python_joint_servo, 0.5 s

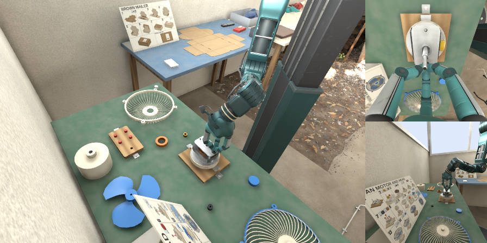R joints -75 2 107 -34 -88 -122, 226 314 905, -1 2 -100, -98 -21 0, 0, tips 0 -7 152, 6 3 152, -5 3 152. Torso joints 786. Base. Camera 342 790 1479, 2 -72 -69, -100 -7 5
arm.servo_j([-1.307, 0.040, 1.870, -0.596, -1.538, -2.137])
arm.gripper.move(0.000)
arm.move_thumb(0.000, -0.007, 0.152)
arm.move_index(0.006, 0.003, 0.152)
arm.move_middle(-0.005, 0.003, 0.152)
torso.move(0.786)
base.move(0.000, 0.000, 0.000)

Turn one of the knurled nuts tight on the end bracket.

arm.servo_j([-1.323, 0.065, 1.863, -0.644, -1.630, -2.065])
arm.gripper.move(0.010)
arm.move_thumb(0.000, 0.008, 0.143)
arm.move_index(-0.014, -0.009, 0.138)
arm.move_middle(0.015, -0.009, 0.138)
